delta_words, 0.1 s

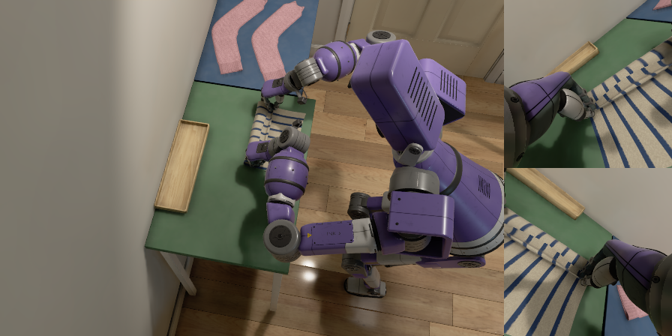R 48 1374 893, 1 100 -1, -98 1 22, 0, tips 15 40 126, 25 51 126, 6 52 126, -10 43 56. L 2 1376 687, 1 100 0, 98 -1 -21, 0, tips 15 -41 125, 24 -51 126, 7 -52 126, -10 -43 57. Base. Camera 1402, -1 90 43, 100 2 0

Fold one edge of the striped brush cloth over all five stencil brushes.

R right 3 up 2 near 1 open 19t500486499i501516500m500516500r500498509 L right 3 up 2 near 1 open 18t500515499i499488499m500485499r500502508 B500500500
